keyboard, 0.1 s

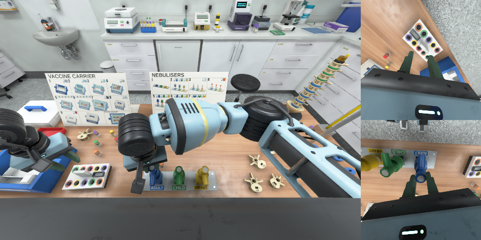R -99 426 139, -2 100 -1, -96 -2 -28, 26. L -389 419 151, 0 100 0, -79 0 -62, 38. Base. Head 0 50. Camera 592, 0 77 64, 100 0 0

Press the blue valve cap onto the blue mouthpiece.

R> f6 x12
